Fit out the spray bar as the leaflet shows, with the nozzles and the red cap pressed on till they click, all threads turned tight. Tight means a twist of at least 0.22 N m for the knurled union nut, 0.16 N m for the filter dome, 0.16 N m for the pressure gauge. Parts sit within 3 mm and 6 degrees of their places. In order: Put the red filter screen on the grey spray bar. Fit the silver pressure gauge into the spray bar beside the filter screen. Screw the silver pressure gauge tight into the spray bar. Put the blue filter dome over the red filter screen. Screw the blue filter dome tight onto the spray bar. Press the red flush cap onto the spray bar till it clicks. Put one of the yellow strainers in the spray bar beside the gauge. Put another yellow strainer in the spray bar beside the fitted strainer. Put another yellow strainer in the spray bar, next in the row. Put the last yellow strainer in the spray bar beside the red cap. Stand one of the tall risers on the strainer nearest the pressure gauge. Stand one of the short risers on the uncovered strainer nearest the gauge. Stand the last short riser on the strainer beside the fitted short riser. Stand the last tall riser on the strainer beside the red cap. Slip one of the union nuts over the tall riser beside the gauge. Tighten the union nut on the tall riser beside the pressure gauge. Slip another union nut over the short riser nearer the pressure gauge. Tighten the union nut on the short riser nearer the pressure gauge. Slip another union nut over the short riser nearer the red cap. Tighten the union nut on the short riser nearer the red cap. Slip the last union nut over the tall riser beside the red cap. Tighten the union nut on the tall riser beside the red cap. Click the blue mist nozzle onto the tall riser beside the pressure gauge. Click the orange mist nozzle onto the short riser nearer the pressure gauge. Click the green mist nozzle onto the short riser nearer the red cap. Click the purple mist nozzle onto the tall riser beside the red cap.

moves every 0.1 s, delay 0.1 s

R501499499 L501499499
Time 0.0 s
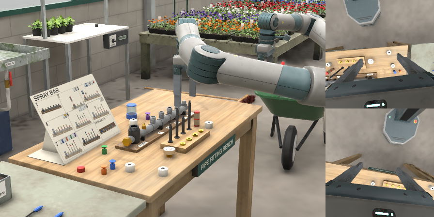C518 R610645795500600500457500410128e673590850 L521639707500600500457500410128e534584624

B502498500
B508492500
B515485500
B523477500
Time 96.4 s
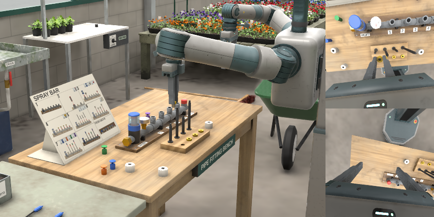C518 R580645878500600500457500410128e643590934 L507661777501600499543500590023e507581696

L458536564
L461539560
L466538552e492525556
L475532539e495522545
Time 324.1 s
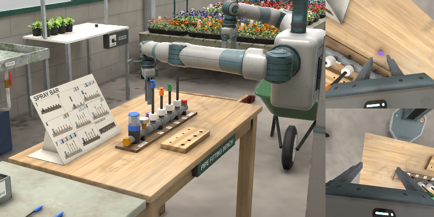C518 R583645904500600500457500410128e660595936 L481691857501600499479501598052e520613782

hold
hold
hold
hold
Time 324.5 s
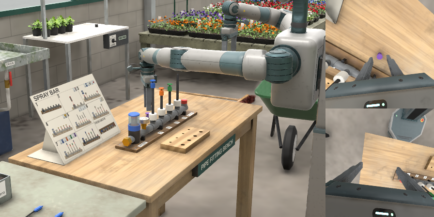C518 R583645904500600500457500410128e660595936 L480695857500600500479501598052e520615783

hold
hold
L501499497
hold
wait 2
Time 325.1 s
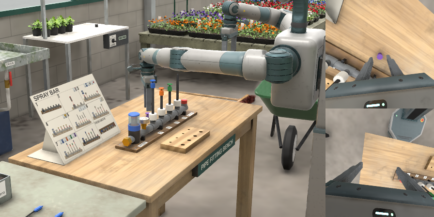C518 R583645904500600500457500410128e660595936 L480695857500600500479500598052e520615782

hold
L501502498
L501506498
L501514498
L501520498
L502521498
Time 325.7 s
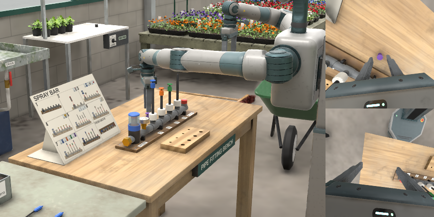C518 R583645904500600500457500410128e660595936 L480698857500600500479500598052e521618783

L501516498
L501509498
L501504498501500500460
L501500498501500500460
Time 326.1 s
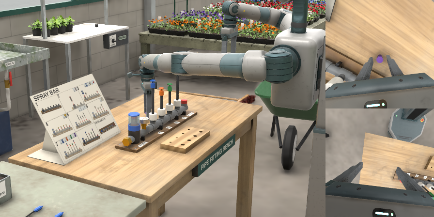C518 R583645904500600500457500410128e660595936 L480703857500600500479501598049e522621784

L501499498501500500467
hold
hold
hold
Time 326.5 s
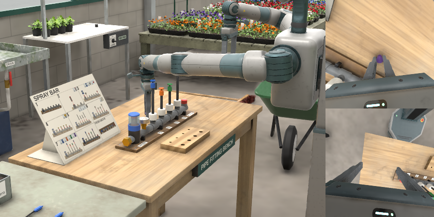C518 R583645904500600500457500410128e660595936 L480704857500600500479500598024e521621783

L502493498
L502484498
L504469497
L507455496e492473493
Re498500500 L513440496e491462490
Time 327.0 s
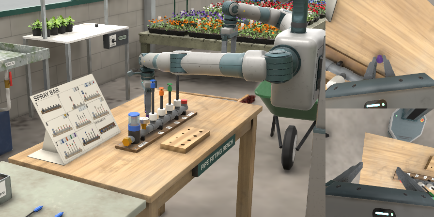C518 R583645904500600500457500410128e660595936 L480698857500600500479500598024e519616780

L518430496e492455489
L525425498
L531424498
L538426500
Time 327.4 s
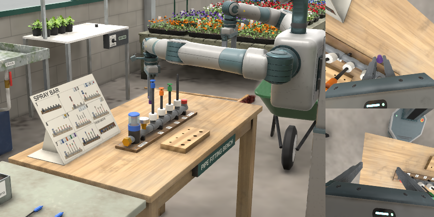C518 R583645904500600500457500410128e660596935 L486676856500600501479499598024e516600775

L543428501
L548433502e507459501
L552437503e510459504
L552447503
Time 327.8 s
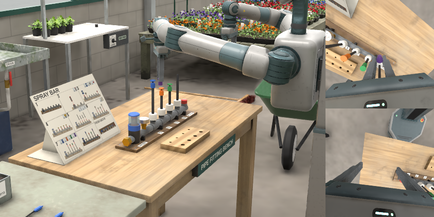C518 R583644904500600500457500410128e660596936 L499654857500600501479499598024e517586773

L548458501
L538475499
L527488497
L516497497
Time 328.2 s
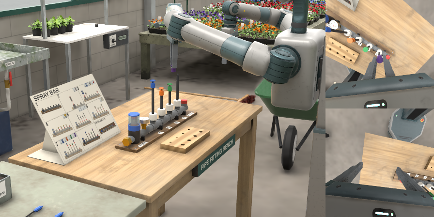C518 R583645904500600500457500410128e660595936 L514641859500600501479499598024e519579773

hold
hold
hold
L501499498
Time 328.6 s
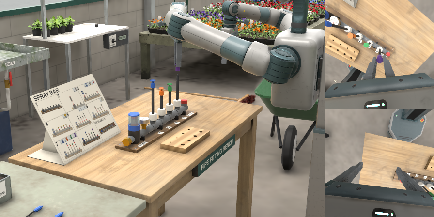C518 R583645904500600500457500410128e660595936 L517641858500600500479500598024e519579772

hold
L500501498
L500504499
L500508499
L501511499
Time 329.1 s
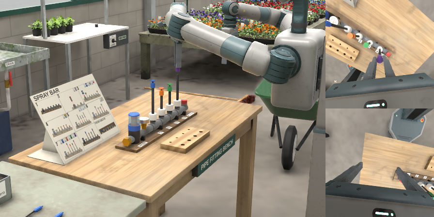C518 R583645904500600500457500410128e660595936 L517642858500600500479500598024e519580772

L501513499
L501514499
L500514498
L500513498
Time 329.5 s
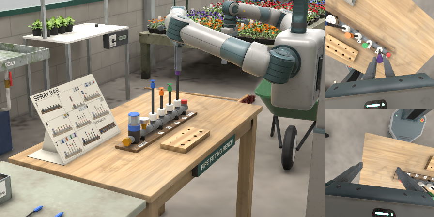C518 R583644904500600500457500410128e660595936 L517646858500600501479499598024e518582772

L500512498
L500510498499500500500
L500507498
L501502498
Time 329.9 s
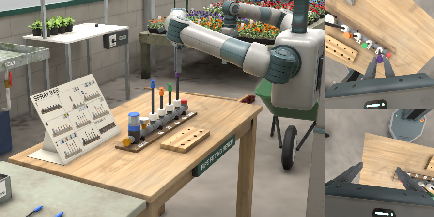C518 R583645904500600500457500410128e660595936 L517648858500600501479500598024e518583773

L501500498
L500498498
hold
hold
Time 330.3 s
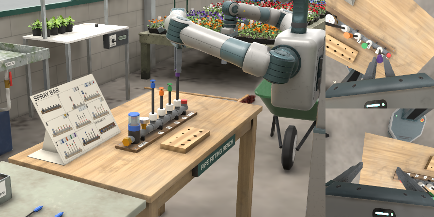C518 R583645904500600500457500410128e660595936 L517648858501600500479500598024e518583773

hold
L501497498500500501514
Le502498502
hold
L501499498
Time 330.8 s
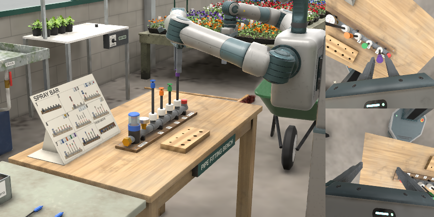C518 R583644904500600500457500410128e660595936 L517647858500600500479500598038e518583773

L501496499
L501489499
L501477495
L502462489e504479495
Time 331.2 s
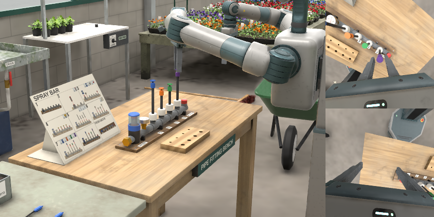C518 R583645904500600500457500410128e660595936 L517646858500600500479500598038e518581773

L504452476500500500533e500471481
L507448458
L509452445
L510459439
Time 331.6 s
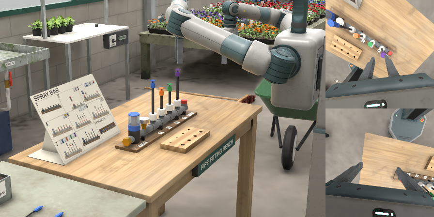C518 R583645904500600500457500410128e660595936 L518631850499600500479500598038e517571763

L508468446
L507477459
L505485474e497492480
Le500495491
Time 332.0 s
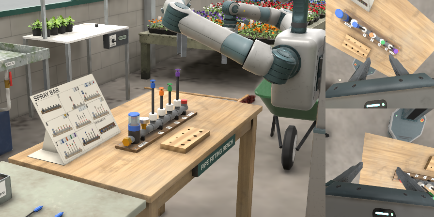C518 R583644904500600500457500410128e660595936 L521621834499600500479499598071e514566750

hold
hold
hold
hold
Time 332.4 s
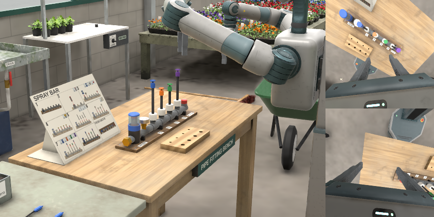C518 R583645904500600500457500410128e660596936 L521620833500600500479500598071e514565748

hold
hold
hold
hold
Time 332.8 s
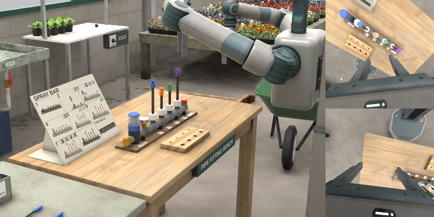C518 R583645904500600500457500410128e660596936 L521620832500600500479500598071e514565748

hold
hold
hold
hold
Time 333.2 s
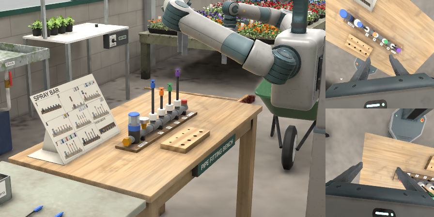C518 R583645904500600500457500410128e660596936 L521620832500600500479500598071e514565748

done
